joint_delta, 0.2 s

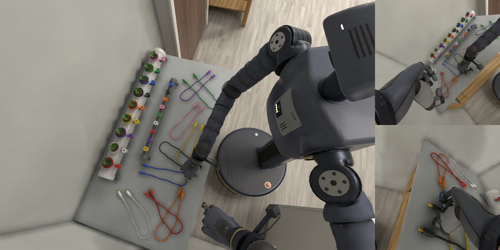R joints 25 5 -62 80 13 -53 18, 452 106 4, 0 0 -100, 72 70 0, 0, tips 17 35 105, 19 57 107, 6 44 64, -10 41 57, -22 41 52. L joints 55 93 -39 134 100 -63 4, 381 282 401, 0 0 -100, -77 64 0, 11, tips 17 -29 106, 17 -66 108, 6 -43 74, -10 -40 66, -22 -39 60. Torso joints 782. Base. Camera 429 223 1106, 2 -33 -94, -99 11 -5

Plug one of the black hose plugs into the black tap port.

R522518501547546463469500t503516491i503484491m500501498r500500500l500500499 L500499500500499500501501t500500500i500500500m500500500r500500500l500500500 B500500500
